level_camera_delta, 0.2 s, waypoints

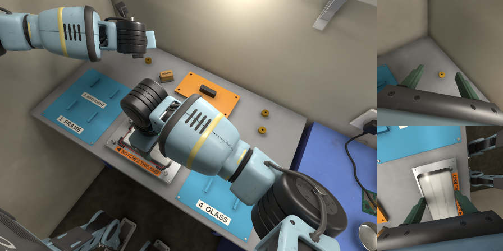R -67 548 219, 0 100 -2, -50 -1 -86, 72. L -145 507 564, -11 71 70, 98 -2 17, 77. Base. Camera 624, 4 89 46, 100 -4 0

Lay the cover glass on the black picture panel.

R482512510502501500494 L501501500 B500500500
